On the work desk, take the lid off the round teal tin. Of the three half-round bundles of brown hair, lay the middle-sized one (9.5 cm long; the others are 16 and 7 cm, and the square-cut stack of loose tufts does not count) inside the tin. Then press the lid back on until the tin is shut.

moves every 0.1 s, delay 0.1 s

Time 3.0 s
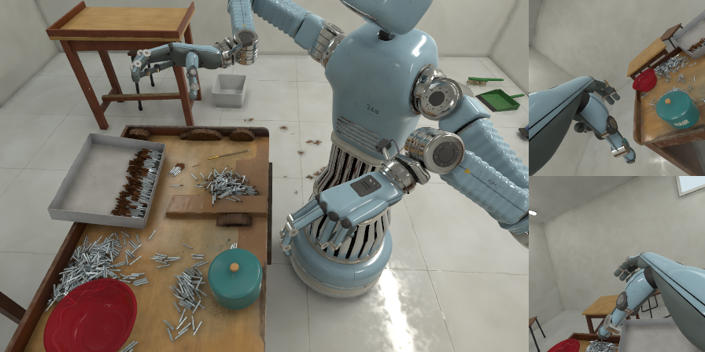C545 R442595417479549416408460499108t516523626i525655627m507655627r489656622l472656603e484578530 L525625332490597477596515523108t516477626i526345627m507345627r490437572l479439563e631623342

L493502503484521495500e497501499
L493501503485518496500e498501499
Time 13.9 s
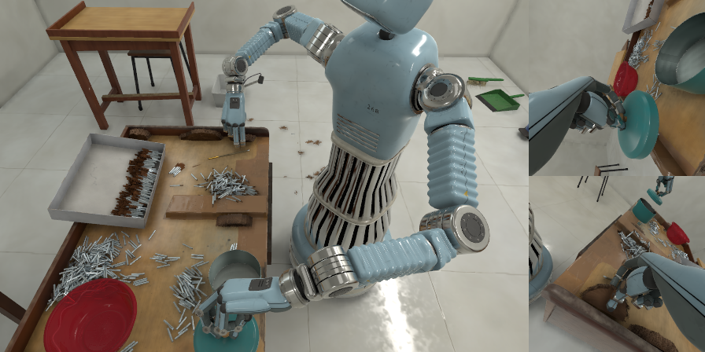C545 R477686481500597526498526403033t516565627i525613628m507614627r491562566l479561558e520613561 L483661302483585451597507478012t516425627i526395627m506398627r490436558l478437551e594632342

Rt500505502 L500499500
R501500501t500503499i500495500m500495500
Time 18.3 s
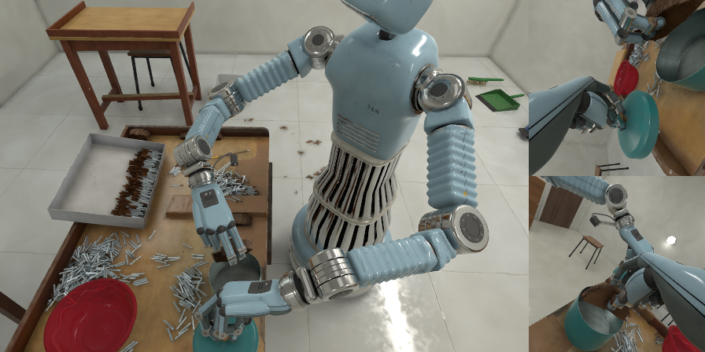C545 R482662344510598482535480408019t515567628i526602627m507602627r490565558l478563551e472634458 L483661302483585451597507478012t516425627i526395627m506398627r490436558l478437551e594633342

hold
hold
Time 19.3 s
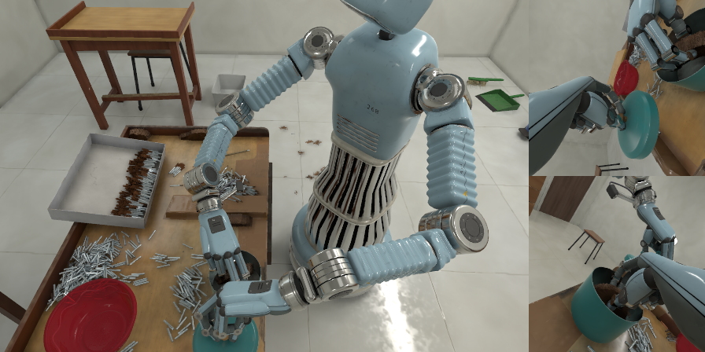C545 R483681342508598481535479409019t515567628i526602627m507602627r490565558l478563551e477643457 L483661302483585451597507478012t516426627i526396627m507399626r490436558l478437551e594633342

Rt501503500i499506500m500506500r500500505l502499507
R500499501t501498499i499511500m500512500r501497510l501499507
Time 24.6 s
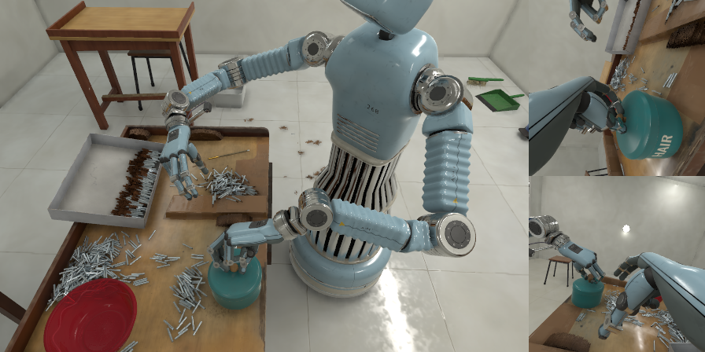C545 R456652393546583468492468406108t516523626i526655627m507655627r490563572l479561563e473636506 L483670342488587452598501479027t516434628i525391626m507390626r491436559l478438552e597645348

R500500500 L502485501t500498499i501491501m500499500r500500505l502502505
L510471504500500501500t499509501i500491500m500491500r500500503l502501504
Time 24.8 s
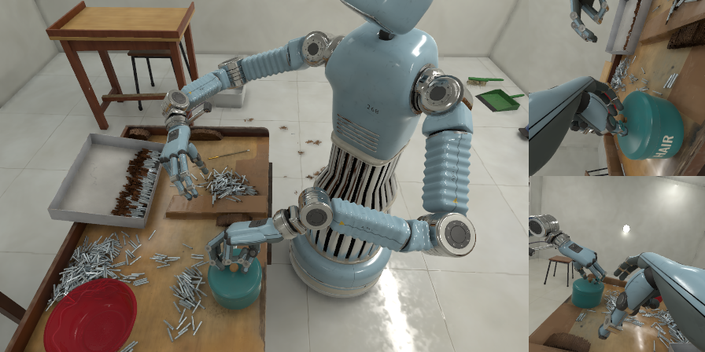C545 R456652393546583468492468406108t516523626i526655627m507655627r490563572l479561563e473636506 L483668342489587452598501479042t516439628i526378627m507384627r491438564l479439556e596644347

L519460509499500503500t500518499i500484500m500479501r500500503l501501504
L523456511499500503500t501525499i499478500m500471502
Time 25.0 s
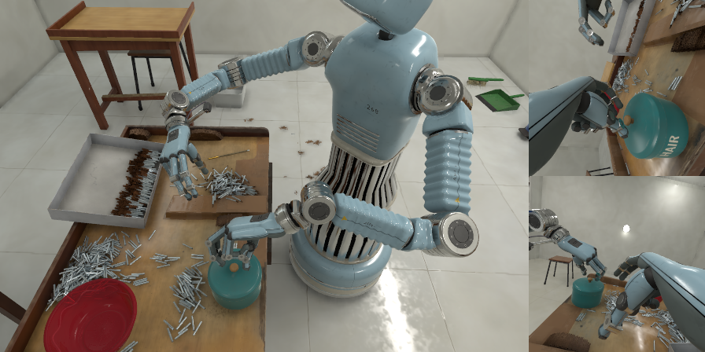C545 R456652393546583468492468406108t516523626i526655627m507655627r490563572l479561563e473636506 L485661343487587452598503479051t515443629i526373628m507379627r491438566l479440559e599641345

L524456511500500502500t501528498i499480500m500475499r500500503l501500502
L523456511500500502500t500521498m500482499r500500503l501499502
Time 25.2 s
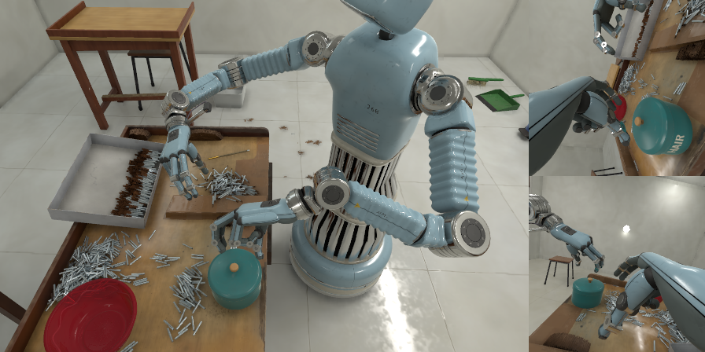C545 R456652393546583468492468406108t516523626i526655627m507655627r490563572l479561563e473636506 L491651346485586451598505479086t516460629i525357628m507358629r491438568l479440561e602637343

L521460511499500502500i500491500m500490499
L513476507t500507499r499499502
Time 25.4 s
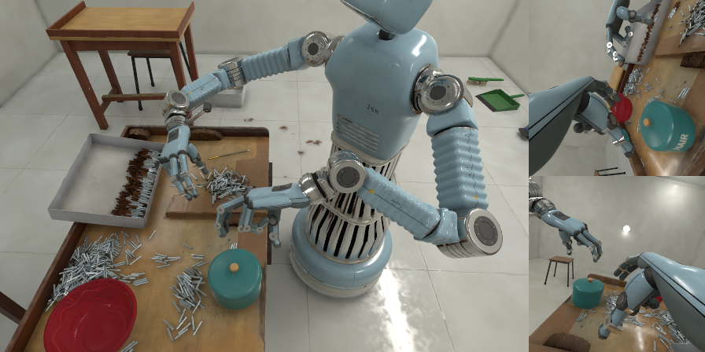C545 R456652393546583468492468406108t516523626i526655627m507655627r490563572l479561563e473636506 L496641348483586451597507478108t516474627i525349628m507347628r491438570l480440562e605633341

L505492503
R500500500 L501499500501500500500t500502499
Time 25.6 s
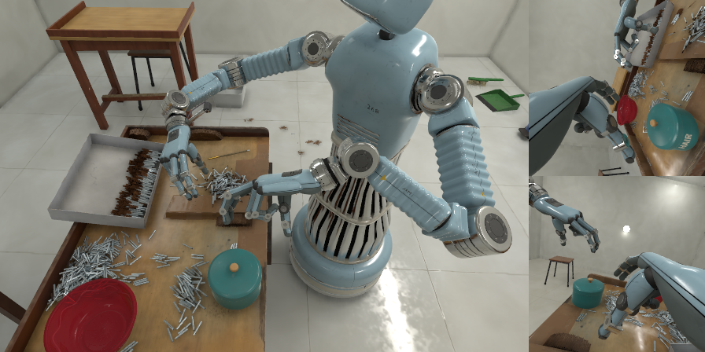C545 R456652393546583468492468406108t516523626i526655627m507655627r490563572l479561563e473636506 L498637350483585450597507478108t516477627i525345628m507345628r491437571l479439563e605632341

hold
hold
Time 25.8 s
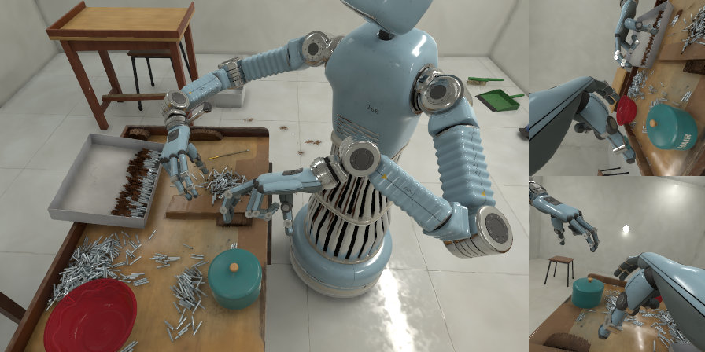C545 R456652393546583468492468406108t516523626i526655627m507655627r490563572l479561563e473636506 L498637349483586451597507479108t516478627i525345628m507345628r490437571l479439563e605632341

Lt500499500
hold
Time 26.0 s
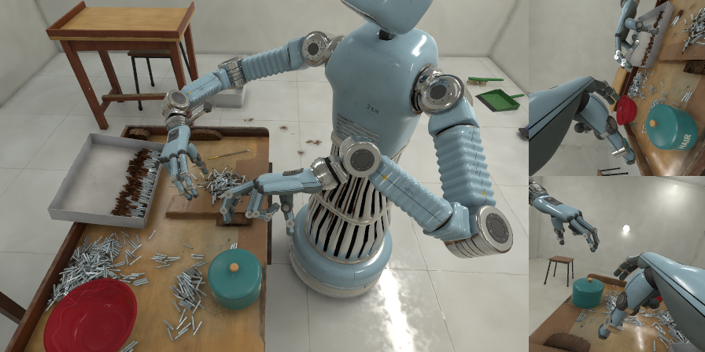C545 R456652393546583468492468406108t516523626i526655627m507655627r490563572l479561563e473636506 L498637349483586451597507479108t516478626i525345628m507345628r490437571l479439563e605632341

hold
hold
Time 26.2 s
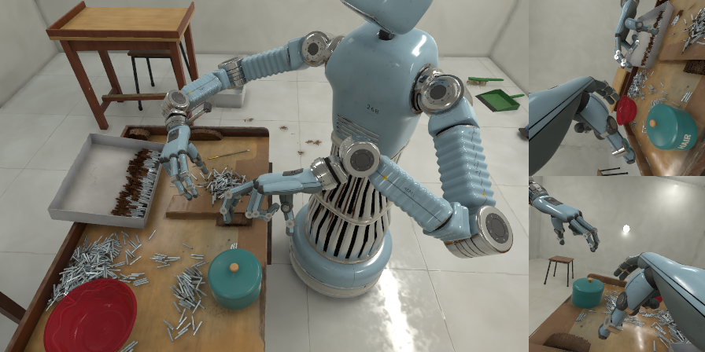C545 R456652393546583468492468406108t516523626i526655627m507655627r490563572l479561563e473636506 L498637349483586451597507479108t516477626i525345628m507345628r490437571l479439563e605632341

hold
hold
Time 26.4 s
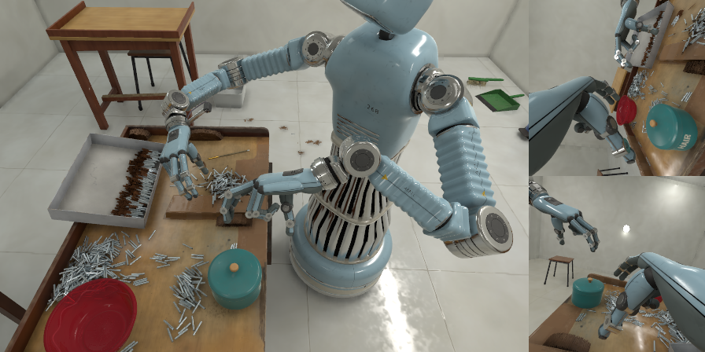C545 R456652393546583468492468406108t516523626i526655627m507655627r490563572l479561563e473636506 L498637349483586451597507479108t516477626i525345628m507345628r490437571l479439563e605632341

hold
hold
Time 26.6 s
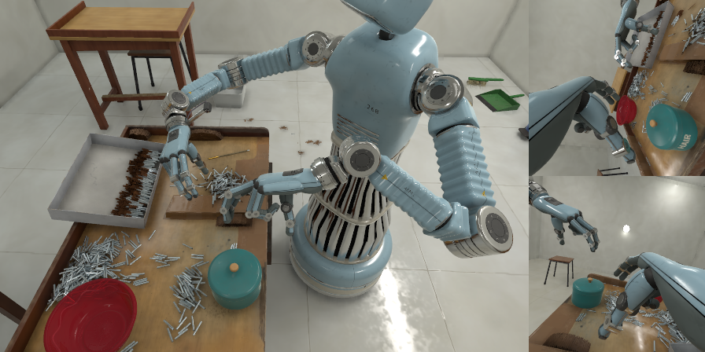C545 R456652393546583468492468406108t516523626i526655627m507655627r490563572l479561563e473636506 L498637349483586451597507479108t516477626i525345628m507345628r490437571l479439563e605632341

done
